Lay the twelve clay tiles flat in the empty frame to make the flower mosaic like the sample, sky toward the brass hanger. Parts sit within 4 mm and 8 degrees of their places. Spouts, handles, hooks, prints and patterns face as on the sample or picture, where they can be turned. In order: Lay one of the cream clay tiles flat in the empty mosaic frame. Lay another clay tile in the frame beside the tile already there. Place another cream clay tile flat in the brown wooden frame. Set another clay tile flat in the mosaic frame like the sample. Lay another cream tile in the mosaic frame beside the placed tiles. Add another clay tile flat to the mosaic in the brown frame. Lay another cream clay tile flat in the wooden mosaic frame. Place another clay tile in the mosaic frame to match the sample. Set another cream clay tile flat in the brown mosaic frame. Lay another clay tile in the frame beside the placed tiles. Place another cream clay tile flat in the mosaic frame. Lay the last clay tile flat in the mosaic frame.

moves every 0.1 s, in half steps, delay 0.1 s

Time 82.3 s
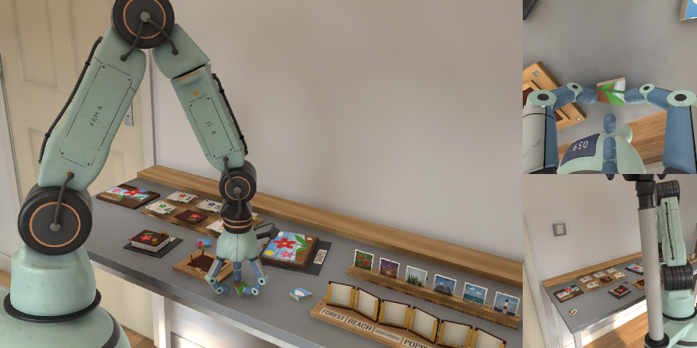C521 R494658480500600500504500400038t500473633i524515633m478512632e451520476

R494454508500496500500
R488438517500490500500
R474442534500480500500
R459458551500470500500
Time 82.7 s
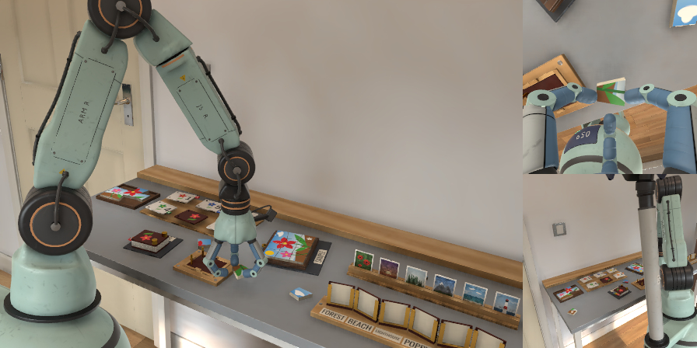C521 R492648483501600500509500400038t500473633i524515633m478512632e442516474

R446478570500460500500
R435492585501452502500
R428498592501448502500
R427500594501446502500
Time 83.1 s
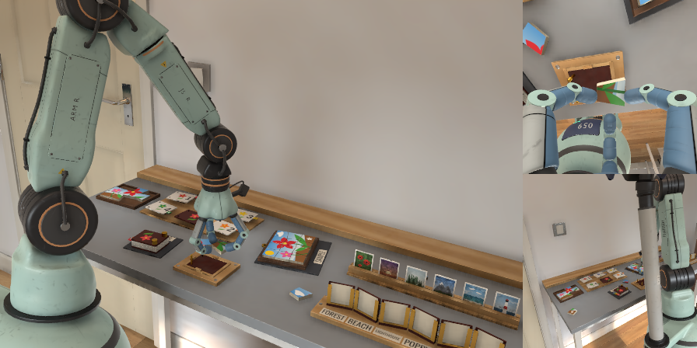C521 R480643498501600500540499408038t500473633i524515633m478512632e432513473

R427500594501446502500
R427500596501446502500
R425502598501446502500
R427502596503446503500
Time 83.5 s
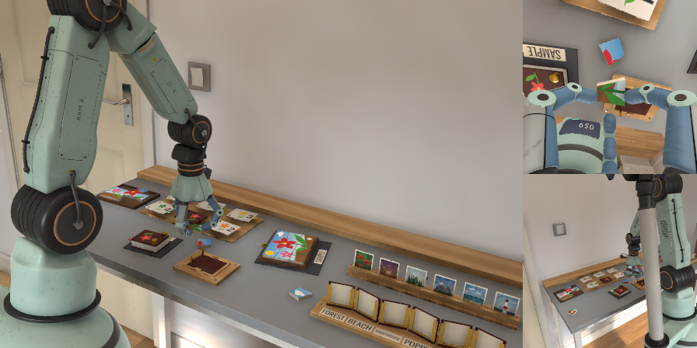C521 R462643521501600499576498435038t500473633i524515633m478512632e429514477

R425502595503444503500
R427500594501446502500
R425500595501446502500
R427502596501446502500
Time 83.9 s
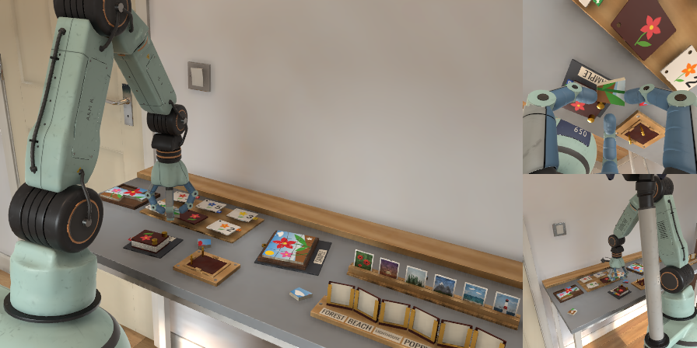C521 R449643539501600499594499466038t500473633i524515633m478512632e429516483

R427502596501444502500t500502500i498496498
R428502595501446502500
R427502596503446503500
R425504595501446504500
